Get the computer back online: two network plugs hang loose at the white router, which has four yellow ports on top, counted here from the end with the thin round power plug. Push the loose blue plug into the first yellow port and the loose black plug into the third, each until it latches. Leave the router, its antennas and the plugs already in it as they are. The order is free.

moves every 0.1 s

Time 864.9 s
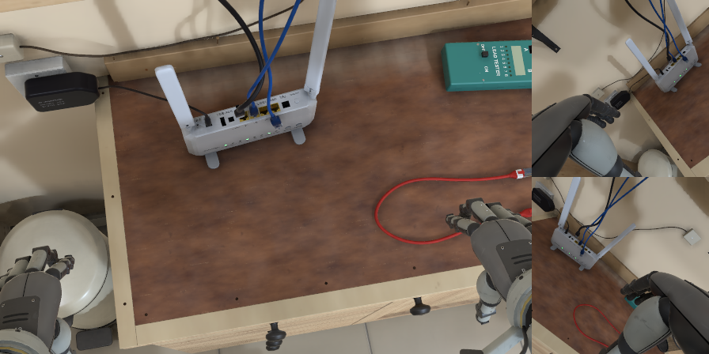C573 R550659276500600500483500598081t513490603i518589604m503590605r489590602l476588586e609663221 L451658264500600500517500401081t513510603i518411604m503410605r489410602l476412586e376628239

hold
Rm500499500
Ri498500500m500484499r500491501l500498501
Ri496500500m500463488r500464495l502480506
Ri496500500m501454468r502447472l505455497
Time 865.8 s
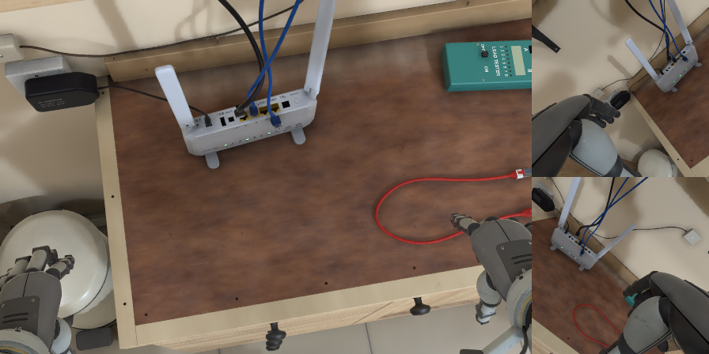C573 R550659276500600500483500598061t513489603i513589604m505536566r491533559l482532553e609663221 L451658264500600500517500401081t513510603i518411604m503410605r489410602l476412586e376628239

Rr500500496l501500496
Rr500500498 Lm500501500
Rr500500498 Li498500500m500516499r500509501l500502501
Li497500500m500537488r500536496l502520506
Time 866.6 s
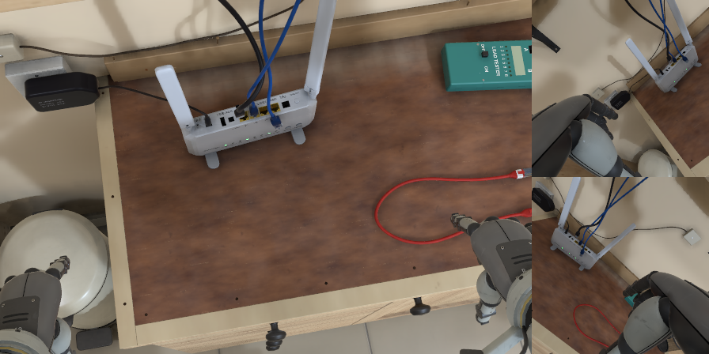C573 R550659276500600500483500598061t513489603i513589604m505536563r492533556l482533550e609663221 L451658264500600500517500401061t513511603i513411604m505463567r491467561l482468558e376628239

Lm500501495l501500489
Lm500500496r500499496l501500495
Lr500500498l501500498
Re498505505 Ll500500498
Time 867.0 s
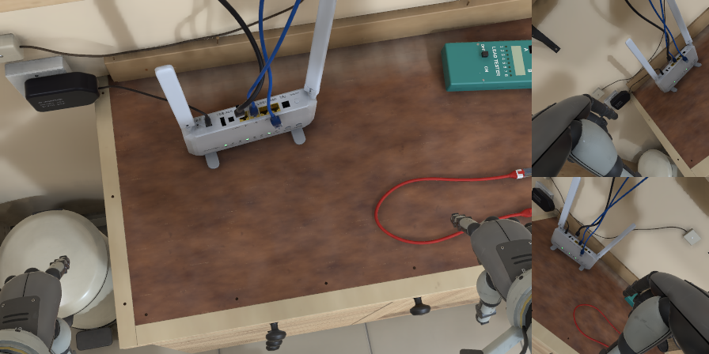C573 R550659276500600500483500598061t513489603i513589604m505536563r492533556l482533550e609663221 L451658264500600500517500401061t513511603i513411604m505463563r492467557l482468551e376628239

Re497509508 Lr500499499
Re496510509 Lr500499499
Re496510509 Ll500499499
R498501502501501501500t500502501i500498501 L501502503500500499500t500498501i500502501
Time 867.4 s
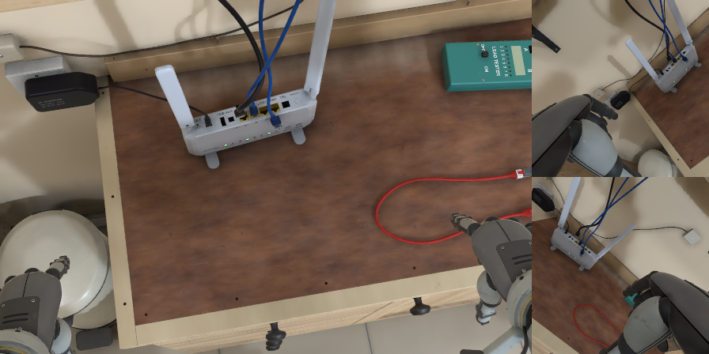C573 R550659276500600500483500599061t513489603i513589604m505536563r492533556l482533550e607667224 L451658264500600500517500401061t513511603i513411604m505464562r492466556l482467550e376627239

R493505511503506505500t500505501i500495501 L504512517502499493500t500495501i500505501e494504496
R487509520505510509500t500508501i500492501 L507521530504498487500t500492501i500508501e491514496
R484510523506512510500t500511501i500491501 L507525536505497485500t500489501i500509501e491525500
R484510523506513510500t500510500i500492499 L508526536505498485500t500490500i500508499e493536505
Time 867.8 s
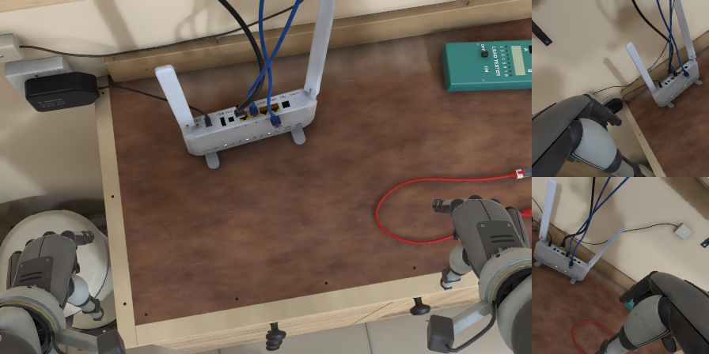C573 R544663284488599508498492600044t513500606i513576607m505536563r492533556l482533550e607667225 L454667277517598506520502402044t513500606i513424607m505464562r492466556l482467550e373633239

R485511523507513511500 L509526536505498484500e495539505
R484511524507512511500t500505499e501491502 L509526536505497484500t500495499
R484511524507512511500t500507500i500497499e499488505 L508524532505497484500t500493500i500503499
R485510523507513511500t500510500i500493500e495501513 L507522525506498484500t500490500i500507500
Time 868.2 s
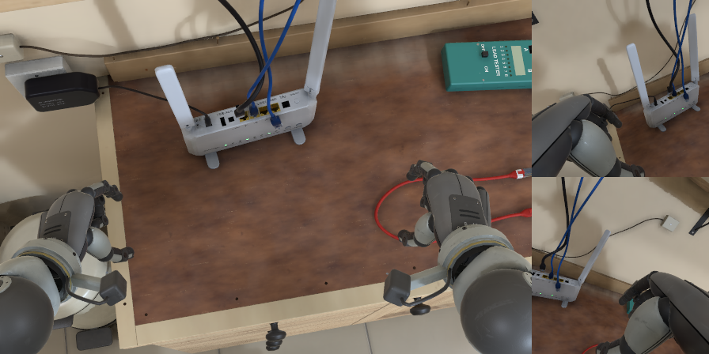C573 R537668294476595521519484597033t513508605i513571605m505536563r492533556l482533550e608662226 L459677291539591513524504403033t513492605i513429605m505464562r492466556l482467550e371648240

R484510523507513511500t500510500i500490500e488523524 L506518516506497483500t500490500i500510500
R482512523506512511500t500510500i500490500e482535529 L506516509505497482500t500490500i500511500
R482512521506512511500t500509500i500490500 L506515506505497482500t500491500i500510500
R481510515507513510500t500502500i500495500 L505513504506497482500t500496499i500506499r500500499
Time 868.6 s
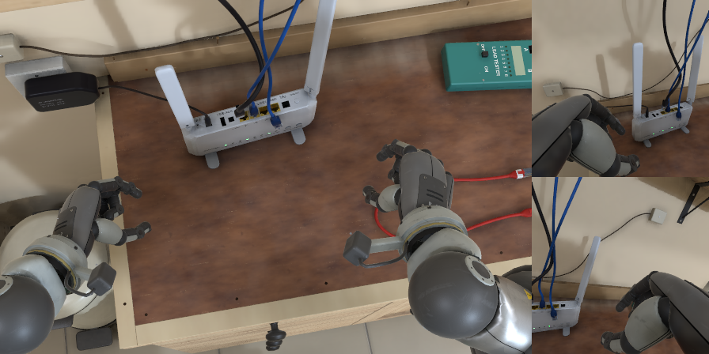C573 R529672304465587535539480590015t513520605i513559605m505536563r492533556l482533550e601674236 L462683295560577522530504405015t513480605i513441605m505464562r492466556l482467550e369660237

R480510510507513510500t500503500i500496500 L506513503506497482500t501481495i502520494m500500498r500500498l500500498
R478511507506512510500t500505499i500494499m500500499r500500499l500500499 L506515505506498482500t499500500i499502500m501500500r500501500l500501500
R478511506506512511500t501519494i502481494m500500498r500500498l500500498 L506515506506498483500t500498500i500501500m500500501r500500501
R478510505507513511500t500501500i499500500m500501500r500500499l500499500 L506514505506497483500t501487496i502511496m500500499r500499499l500500499
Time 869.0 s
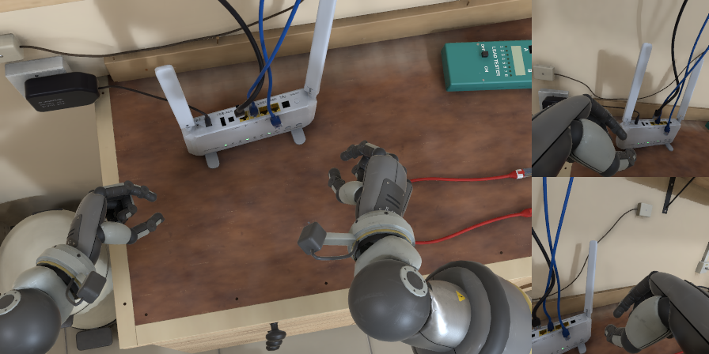C573 R520676308460577549558480579000t513530602i514546602m505536561r492533555l482533549e590687245 L465688298576557530534505406005t513474603i514449604m505464562r492467555l482468550e367673231

R478510505507513510500l500500501 L506515504505497482500t500503501i499496501m500500501r500499500l500500501e503532488
R478511506506513510500m500500501 L507515505505497482500
R478511506506512511500 L506515506506497482500i498489503m500500501
R478510506506512511500i500501500 L507515505506497482500
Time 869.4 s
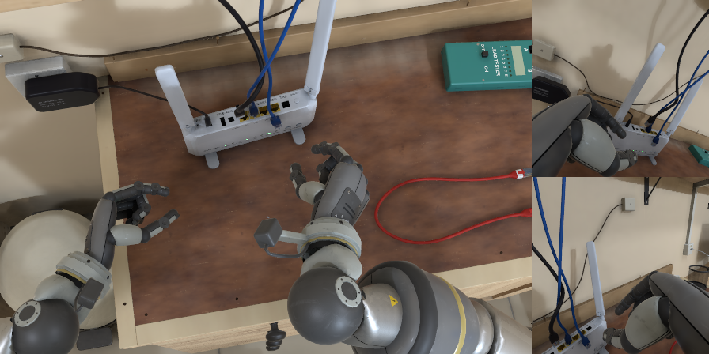C573 R510680310459566563574484565011t513523604i512556605m505537563r492533555l482533550e577699251 L468694300587532538539502408010t513477604i513445605m505464563r492466555l482468550e370688226

R478510505506513510500 L507515504505497483500
R477511506507513510500 L506513504505498484500
R477511506507513511500 L503508503503499490500
R479511507506512510500 L501503501
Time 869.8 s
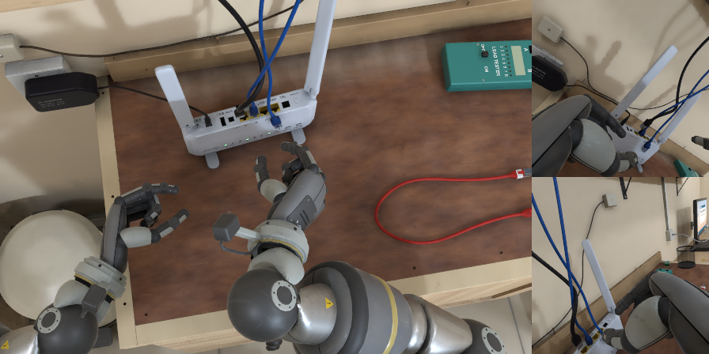C573 R501684313463553577587491548011t513522604i513556605m505536563r492533555l482533550e561708254 L470698302590514541541500409011t513478605i513444605m505464563r492466555l482468550e376703220

R482513512505510509500
R486517518505509508500
R489519522504508507500
R491518522504507506500
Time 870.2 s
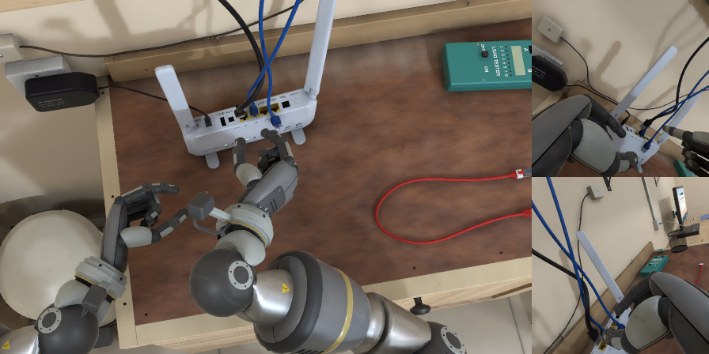C573 R495691321469544584593499536011t513522604i513556605m505536563r492533555l482533550e551713254 L470698302590514541541500409011t513478605i513444605m505464563r492466555l482468550e376703219

R495511513 L500500500
hold
R501499500500500500500
R500500500
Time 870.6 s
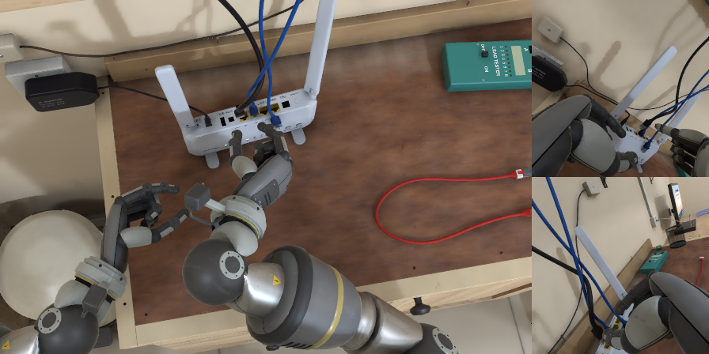C573 R494693324470542585594500534011t513522604i513556605m505536563r492533555l482533550e549714254 L470698302590514541541500409011t513478605i513444605m505464563r492466555l482468550e376703219

R499501502
R496504508500498500500
R494507513500497500500e500497503
R494507514e498496504
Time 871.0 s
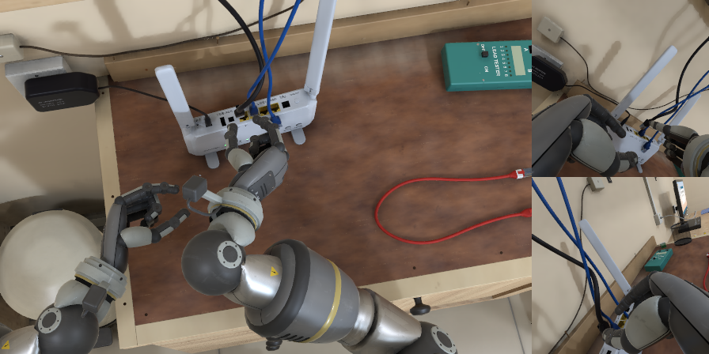C573 R492695327468542585593500536011t513522604i513556605m505536563r492533555l482533550e548714254 L470698302590514541541500409011t513478605i513444605m505464563r492466555l482468550e376703219

R495506512
R495505510
R496505509
R498503506
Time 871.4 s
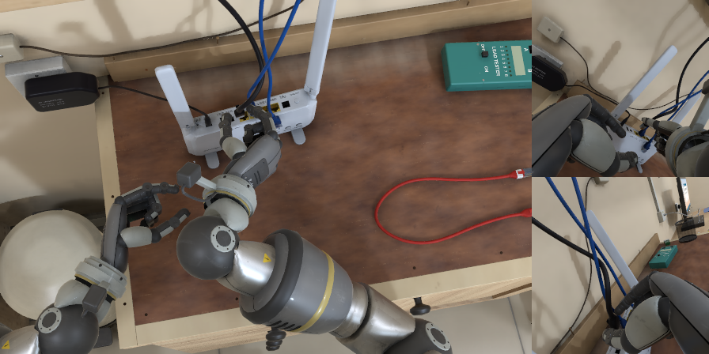C573 R490697332467542585593500536011t513522604i513556605m505536563r492533555l482533550e547713255 L470698302590514541541500409011t513478605i513444605m505464563r492466555l482468550e376703219

hold
hold
hold
Rt500503500i500499500
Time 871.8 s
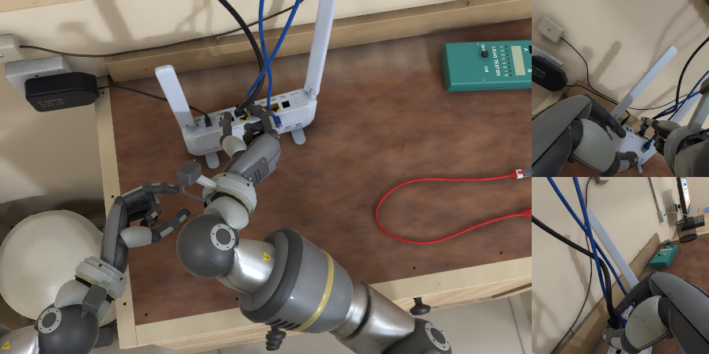C573 R491697332467542585593500536011t513522605i513556605m505536563r492533555l482533550e546713255 L470698302590514541541500409011t513478605i513444605m505464563r492466555l482468550e376703219

Rt499505500i500496500
hold
Rt500505500i500496500
Rt500505500i500496500
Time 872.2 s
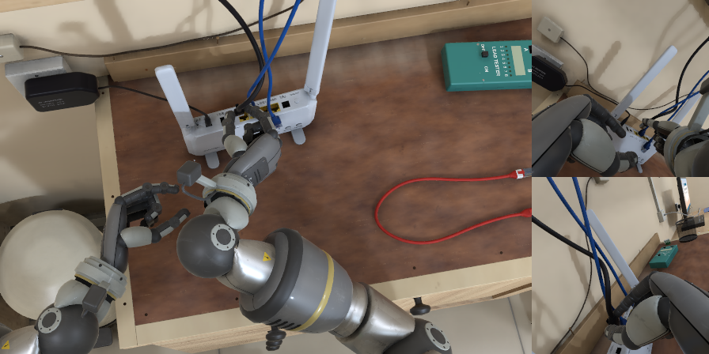C573 R491697332467542585593500536004t512528605i513552605m505536562r492533555l482533550e546713255 L470698302590514541541500409011t513478605i513444605m505464563r492466555l482468550e376703219

Rt500505500i500495500
Rt501507498i501493498l500500499
Rt502517493i503483493m500500498r500501498l500500498
Rt504527486i506474486m500500497r500500497l501500498
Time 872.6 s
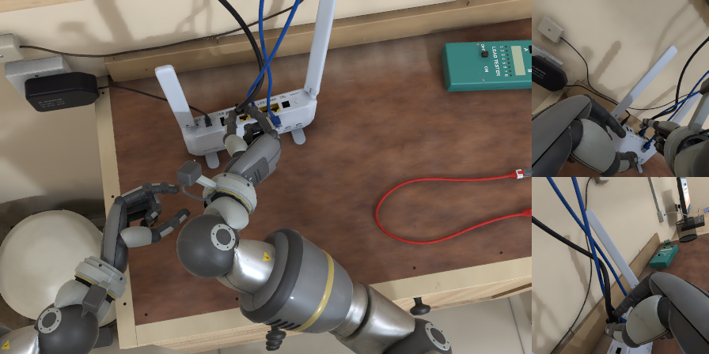C573 R491697332467542585593500536001t513529604i513550605m505536561r492534554l482533549e546713255 L470698302590514541541500409011t513478605i513444605m505464563r492466555l482468550e376703219

Rt504528486l501500498
Rt504529486i506473486m500500497r500500498l501500498
Rr500500498
Rm500500497r500500498l500500498
Rr500500498
hold
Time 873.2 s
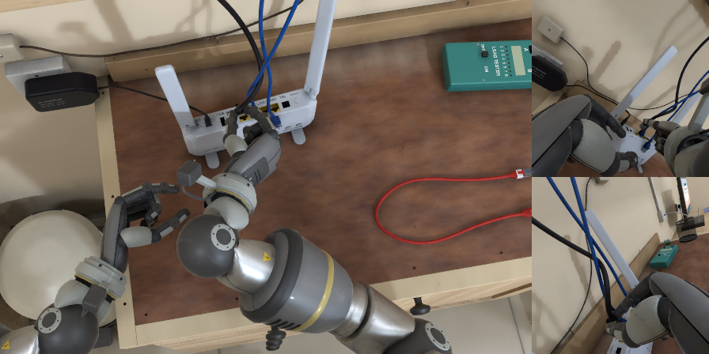C573 R491697332467542585593500536000t513530604i513549605m505537556r492533550l482533545e546713255 L470698302590514541541500409011t513478605i513444605m505464563r492466555l482468550e376703219

Rt504528486m500500498r500501498l500501498
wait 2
R503499493494497497500m500500498r500501499l500501499
R506497486488493494500
R508496484485492493500e513492504
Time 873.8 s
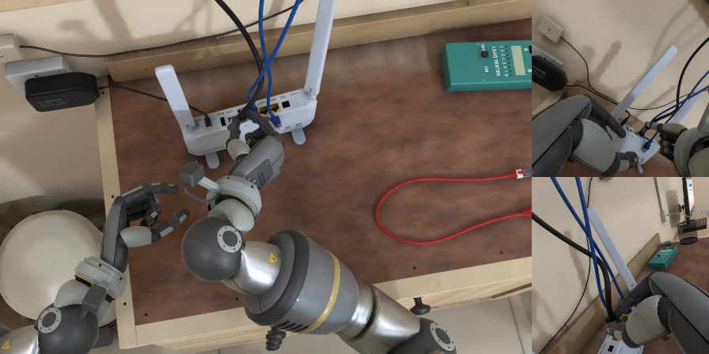C573 R492697329465551579591499541000t513530604i513550605m505537554r492535548l482535543e548713255 L470698302590514541541500409011t513478605i513444605m505464563r492466555l482468550e376703219

R508497484485492493500i506473485m500501499r500501499l500500499
R507498486486492493500
R506498488487490494500
R505498493492487496500
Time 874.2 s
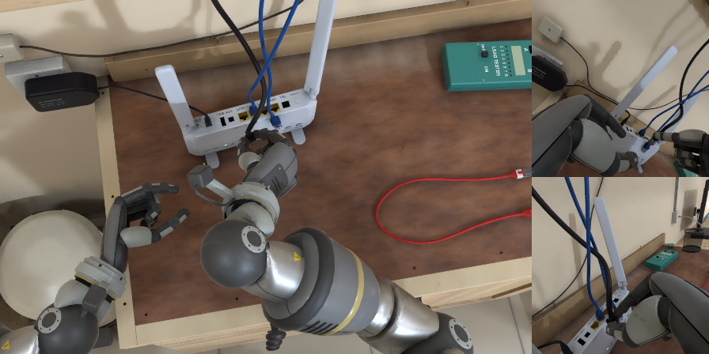C573 R495696322462569562585500552001t513530604i513549605m505538553r492536547l481535543e553709257 L470698302590514541541500409011t513478605i513444605m505464563r492466555l482468550e376703219

R505500497497484498500
R505501499499483498500e527494492
R504499501499482499500
R503499501499482499500
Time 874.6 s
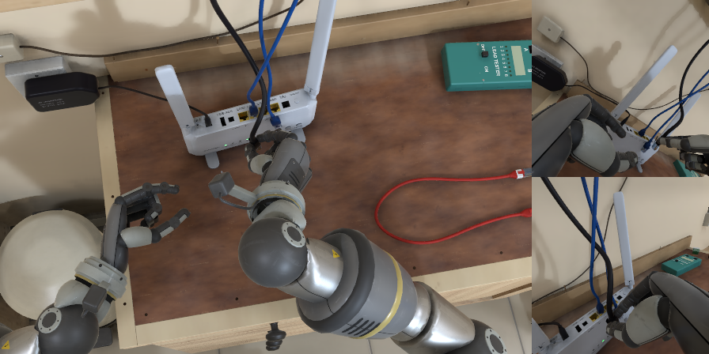C573 R496696321451572549570499571001t513530604i513549605m505538553r492536547l481535543e563707254 L470698302590514541541500409011t513478605i513444605m505464563r492466555l482468550e376703219

R503500501500482499500
R504500501500482499500
R504500501500482499500
R503499501500482499500e523486494
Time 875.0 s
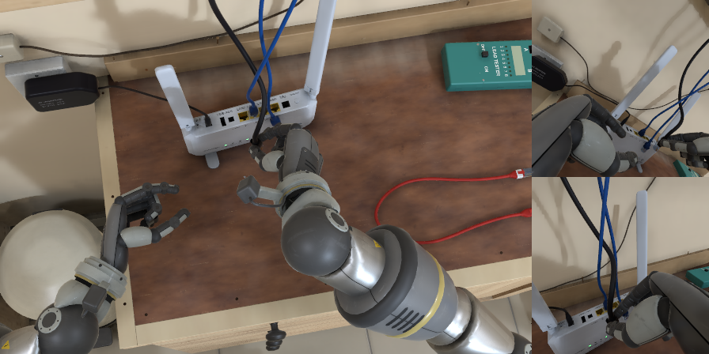C573 R497696321441573534549499587001t513530604i513549605m505538553r492536547l481535543e572704250 L470698302590514541541500409011t513478605i513444605m505464563r492466555l482468550e376703219

R503499502500482499500
R503499502499482499500
R503500501499482499500 L501500501
R503500501500482499500 L508501506
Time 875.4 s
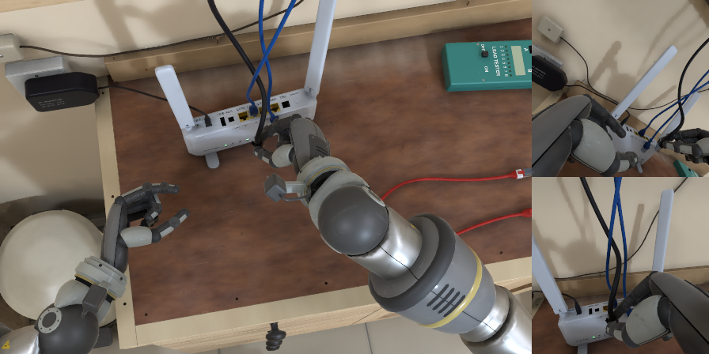C573 R498696321435574517524499597001t513530604i513549605m505538553r492536547l481535543e580698249 L470698302590514541541500409011t513478605i513444605m505464563r492466555l482468550e376703220

R503500502500482499500 L516502511501500499500
R503500502499482499500 L521502514501501498500
R503500502499482499500 L521503515
R502499501500482499500 L520502515501501499500
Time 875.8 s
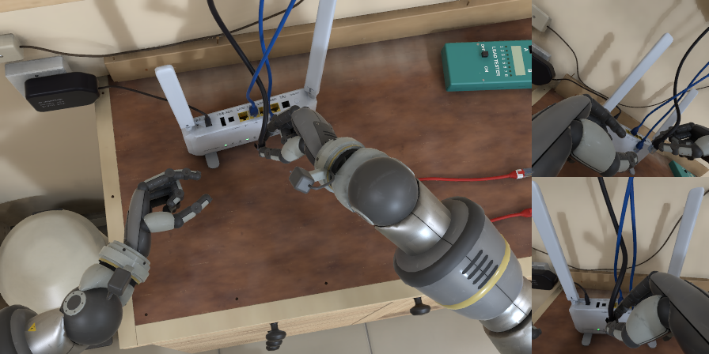C573 R499696321434575499497499600001t513530604i513549605m505538553r492536547l481535543e584693249 L478699307591512540540500409011t513478605i513444605m505464563r492466555l482468550e384707225

R502500501500482499500 L520503514501501499500
R502500501500482499500 L520502514e519504514
R502500501500482499500 L520502514500501499500e519502514
R502499501500482499500 L520502514501501498500e520503512
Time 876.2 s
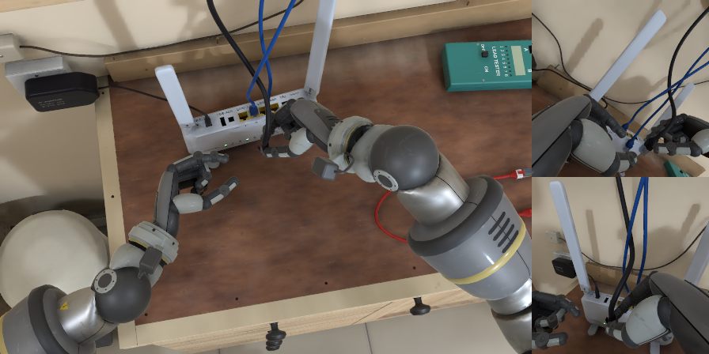C573 R500696321438576482471500596001t514530604i513549605m505538553r492536547l481535543e584690251 L487700314592510539539500408011t513478605i513444605m505464563r492466555l482468550e393709231

R501500501499483499500 L518502513
R501500501500489499500 L511502508
L504500503
hold
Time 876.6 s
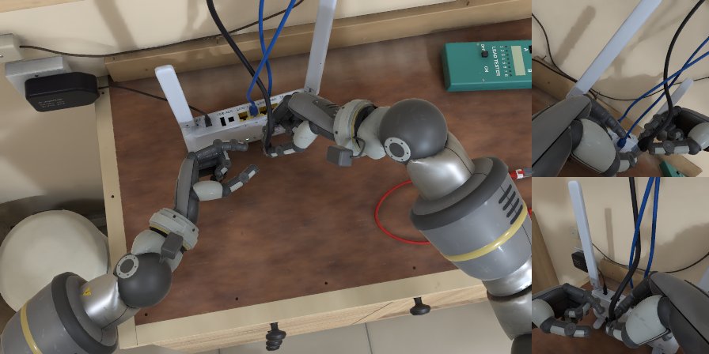C573 R501696321443577472456500590001t514530604i513549605m505538553r492536547l481535543e581690254 L492700317592509539539501408011t513478605i513444605m505464563r492466555l482468550e398710234

Rt501528486
L500501500
L501501500
L504501502
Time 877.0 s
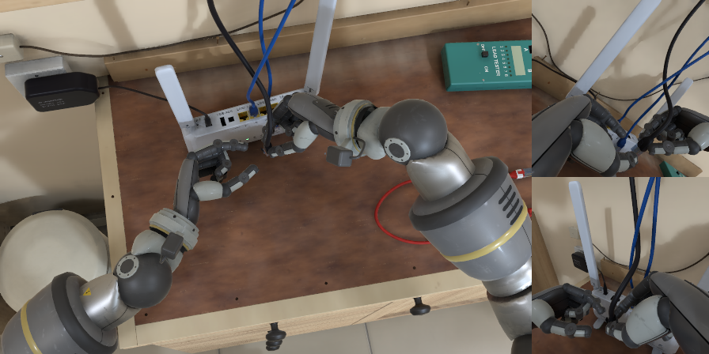C573 R501696321443577472456500590001t513530604i513549605m505538553r492536547l481535543e581690254 L492700317592509539539501408011t513478605i513444605m505464563r492466555l482468550e398710234

L508501504500501499500
L510501504
L510501504
Rt501521491i504480491 L510502504499500500500
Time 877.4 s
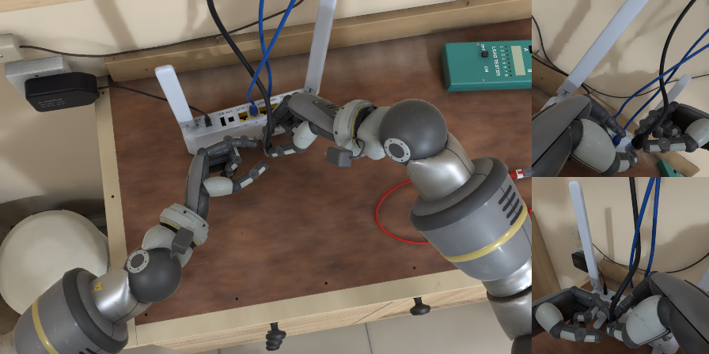C573 R501696321443577472456500590001t513530604i513549605m505538553r492536547l481535543e581690254 L496701319592508538538500407011t513478605i513444605m505464563r492466555l482468550e402711235

Rt500513495i502487495m500500499 L510502504
hold
hold
hold
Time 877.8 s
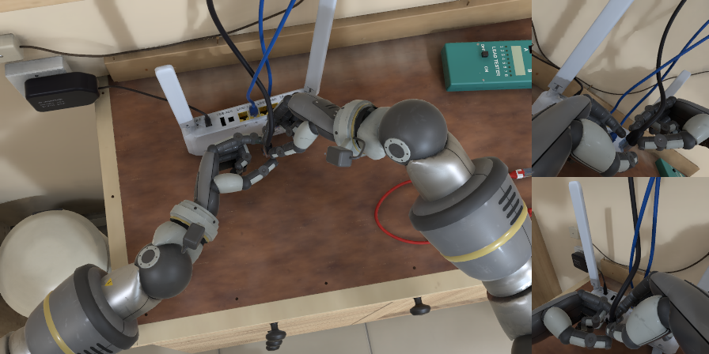C573 R501696321443577472456500590002t513529604i513549605m505538552r492536547l481535543e581690254 L498701320592508538538500407011t513478605i513444605m505464563r492466555l482468550e405711236

L500500500
Lt500498500i500501500
Lt500494500i500504500
Li500505500
Lt500495500i501505500
